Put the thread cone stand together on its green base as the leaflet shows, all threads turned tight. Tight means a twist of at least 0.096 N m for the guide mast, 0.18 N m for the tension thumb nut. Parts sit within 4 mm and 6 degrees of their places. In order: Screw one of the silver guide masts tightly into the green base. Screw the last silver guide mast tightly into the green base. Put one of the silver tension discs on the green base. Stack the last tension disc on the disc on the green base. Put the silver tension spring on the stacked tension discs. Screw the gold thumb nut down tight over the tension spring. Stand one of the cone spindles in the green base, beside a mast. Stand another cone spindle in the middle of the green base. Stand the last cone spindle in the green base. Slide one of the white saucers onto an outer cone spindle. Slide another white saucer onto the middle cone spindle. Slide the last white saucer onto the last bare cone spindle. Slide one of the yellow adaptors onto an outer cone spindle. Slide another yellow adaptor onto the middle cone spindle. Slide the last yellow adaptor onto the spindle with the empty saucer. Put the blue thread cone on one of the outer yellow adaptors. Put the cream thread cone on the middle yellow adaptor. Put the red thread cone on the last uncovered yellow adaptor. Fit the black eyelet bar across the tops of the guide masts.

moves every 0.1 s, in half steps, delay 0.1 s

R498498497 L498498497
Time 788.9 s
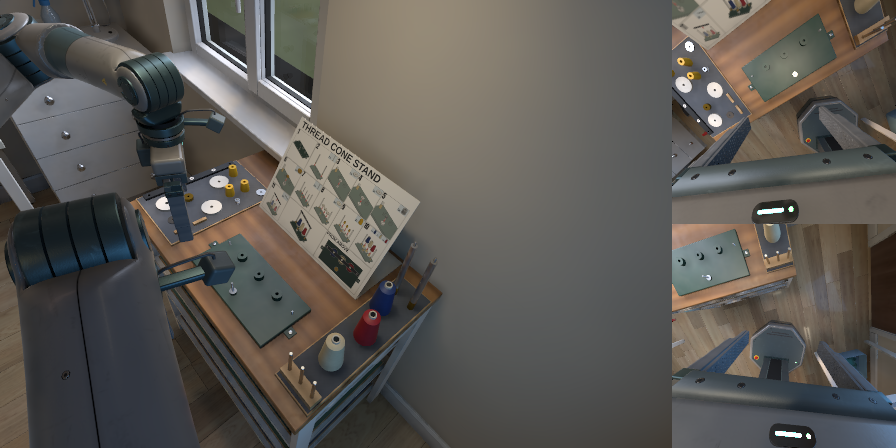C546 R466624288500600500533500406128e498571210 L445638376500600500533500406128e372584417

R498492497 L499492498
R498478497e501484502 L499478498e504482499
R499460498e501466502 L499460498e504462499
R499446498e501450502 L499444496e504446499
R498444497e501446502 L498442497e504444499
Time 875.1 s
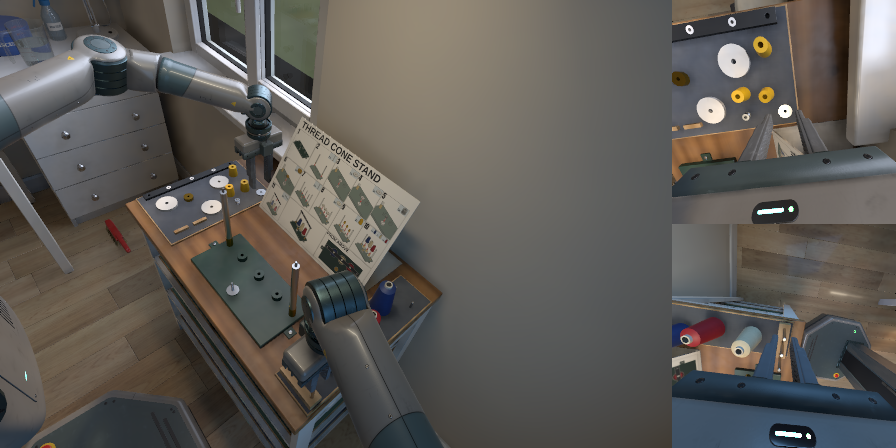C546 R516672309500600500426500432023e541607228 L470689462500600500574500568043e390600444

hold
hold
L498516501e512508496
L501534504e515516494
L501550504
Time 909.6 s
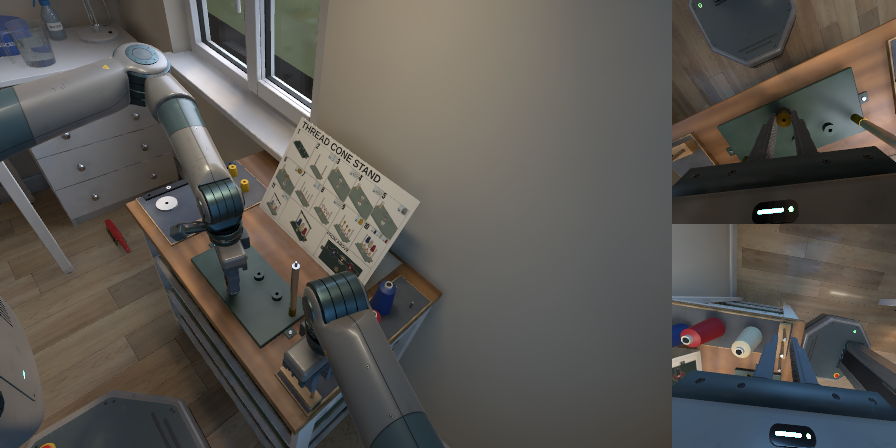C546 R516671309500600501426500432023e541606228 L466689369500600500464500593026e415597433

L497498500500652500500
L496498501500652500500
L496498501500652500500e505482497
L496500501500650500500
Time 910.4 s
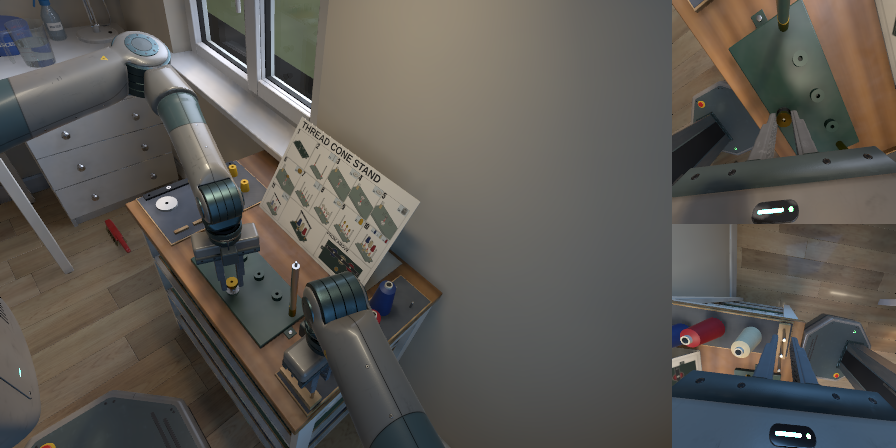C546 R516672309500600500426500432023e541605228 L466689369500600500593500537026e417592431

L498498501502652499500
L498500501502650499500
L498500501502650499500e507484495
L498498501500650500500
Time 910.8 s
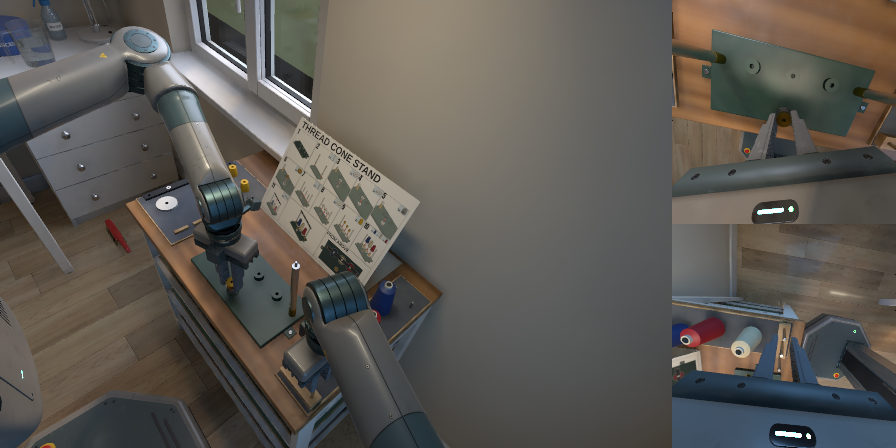C546 R516672309500600501426500432023e541605228 L466689369500600500585500447026e417589431

L498498501500650500500
L498498501500652500500
L498498501502652499500e505486494
L498500501502652499500
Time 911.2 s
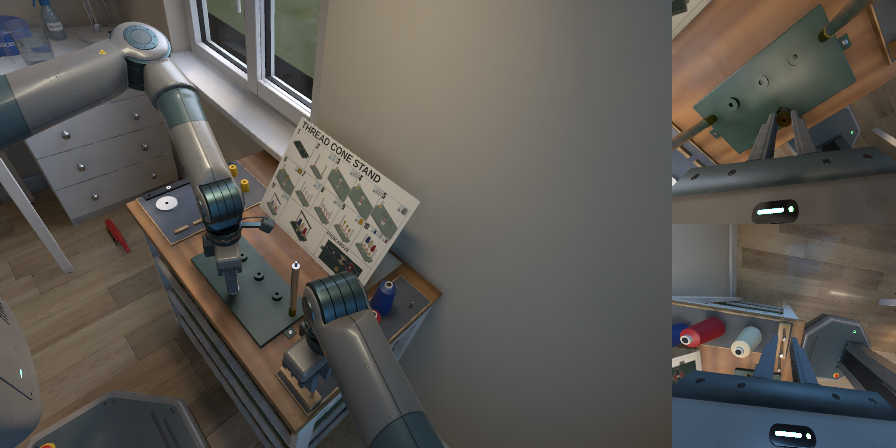C546 R516672309500600500427500432023e541605228 L466689369500600500528500404026e418587430

L498500501502648499500
L498498501500614500500
hold
hold
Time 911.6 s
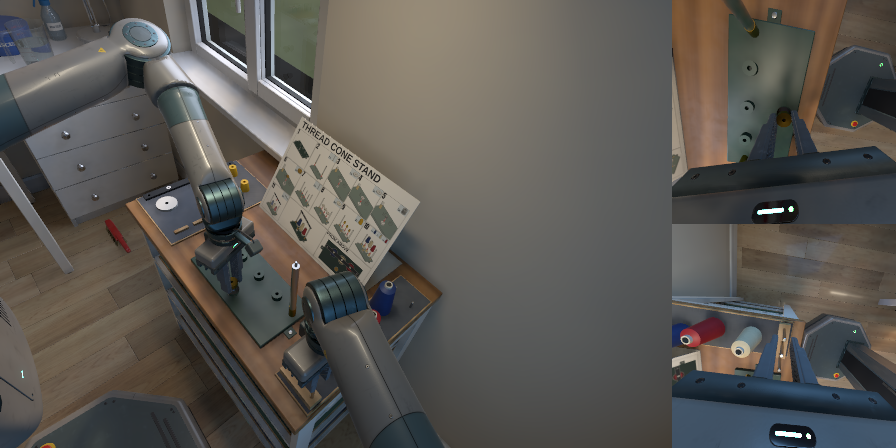C546 R516672309500600501426500432023e541605228 L466690369500600500446500416026e419585429

hold
hold
L497498500500502500500
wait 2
L497498500500452500510e502500499
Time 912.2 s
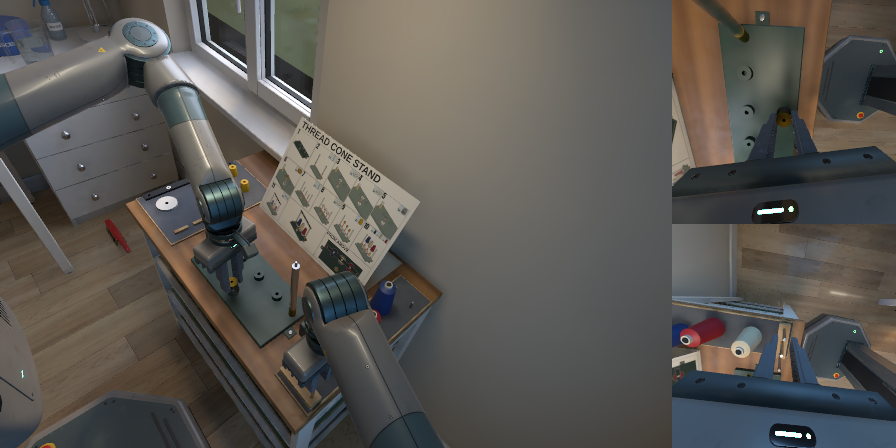C546 R516672309500600501426500432023e541605228 L466690369500600500441500420026e419585429

L498498501500404500500
L498498501500366500500
L497500500500352500500e496514505
L497500500500348500500
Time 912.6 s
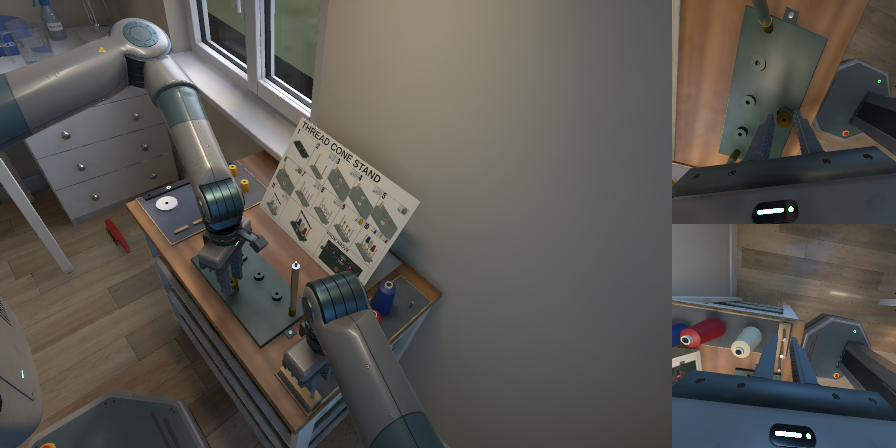C546 R516672309500600501426500432023e541605228 L466689370500600500475500403036e419585430

L497500500500344500500
L497498500500344500500e498514501
L497498500500344500500
L497498500502346499500
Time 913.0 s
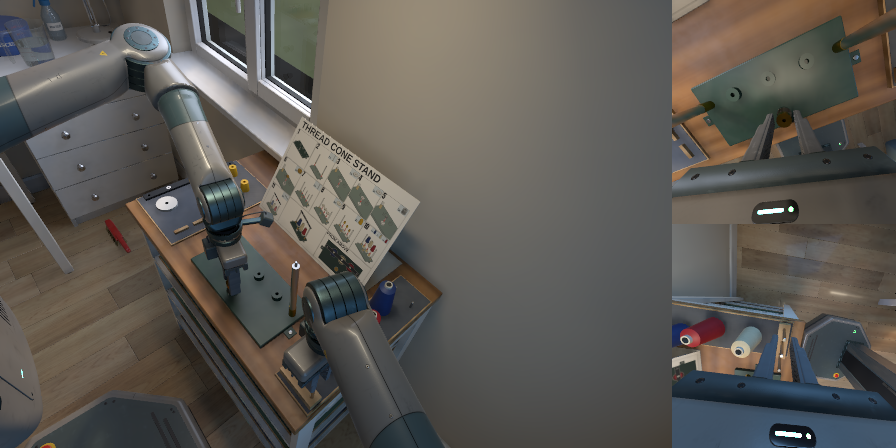C546 R516672309500600500426500432023e541605228 L466690369500600500556500417036e418588430

L497498500502346499500
L497500500500346500500e495516506
L498498501499344498500
L498500501499344498500
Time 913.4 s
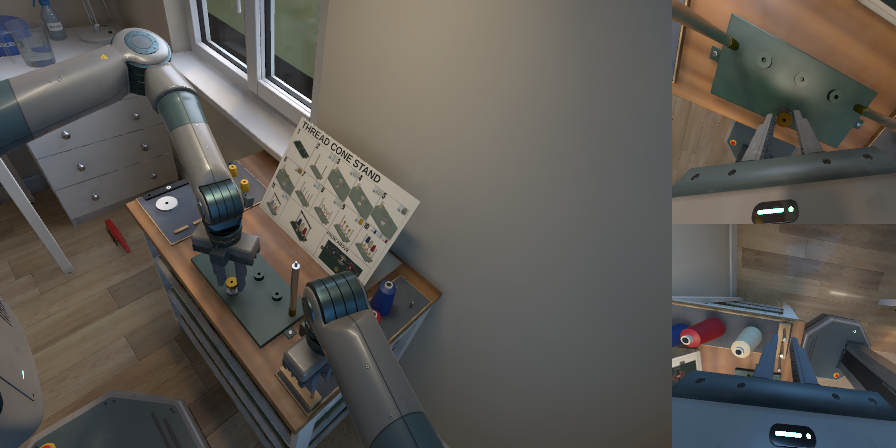C546 R516671309500600501426500432023e541606228 L466690369500600501599500487036e418590431

L497500500502344499500e495518506
L497498500500346500500
L497498500500346500500e497514502
L497500500500346500500
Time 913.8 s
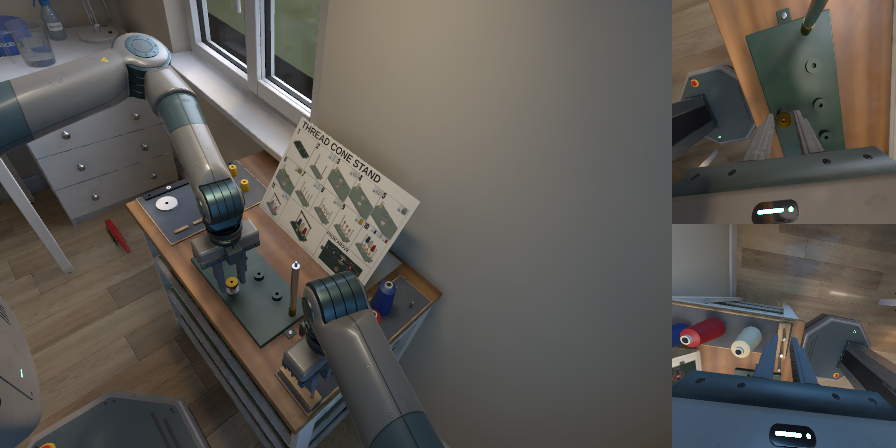C546 R516672309500600500426500432023e541605228 L466689370500600500574500567036e417592431

L497498500502344499500
L497498500502344499500
L497498500502344499500e497522502
L497500500499346498500
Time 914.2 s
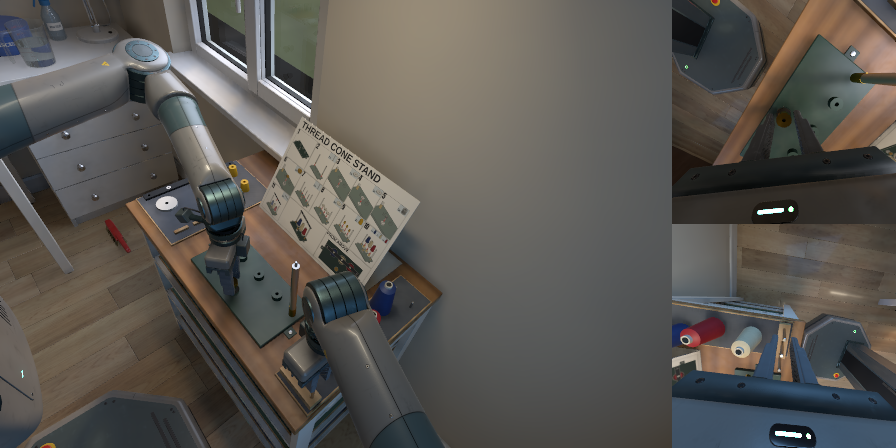C546 R516672309500600501426500432023e541605228 L466689369500600500498500600036e416595432

L498498501499346498500e495514503
L498498501500346500500
L498498501500344500500
L499498498500348500500
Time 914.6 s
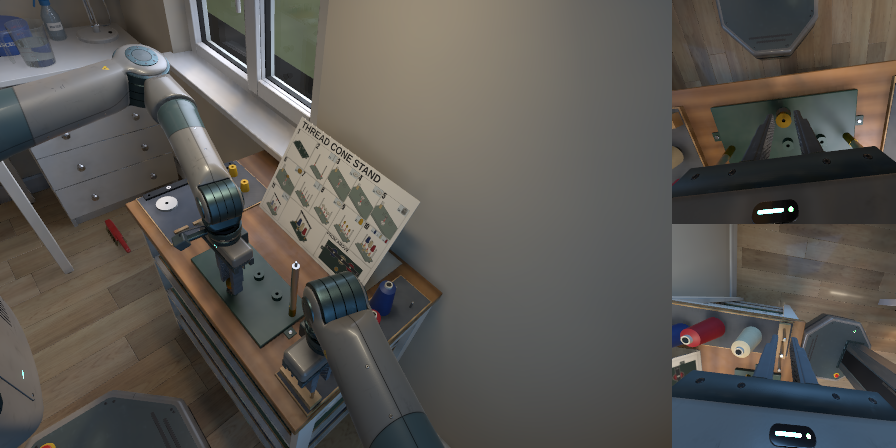C546 R516672309500600501426500432023e541606228 L466690370500600500424500565036e415598433

L497498500502384499500
L497500500500434500464
L497498500500508500500e503494498
L497498500500574500500
